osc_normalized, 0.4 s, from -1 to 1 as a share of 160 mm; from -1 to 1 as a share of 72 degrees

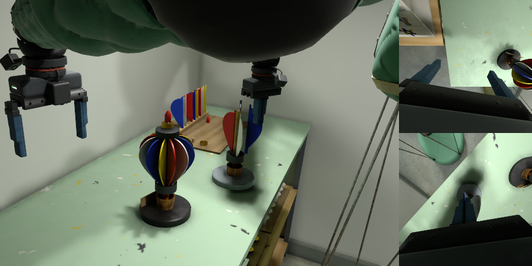R 444 68 234, -1 0 -100, 30 95 0, 3. L 579 624 291, 0 0 -100, 0 -100 0, 110. Base. Camera 14 948 547, 55 -76 -35, -80 -60 6

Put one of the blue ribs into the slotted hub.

[0.013, -0.003, -0.024, 0.000, 0.000, 0.000, 1.00, 0.002, 0.000, -0.001, 0.000, 0.000, 0.000, -1.00, 0.000, 0.000, 0.000]
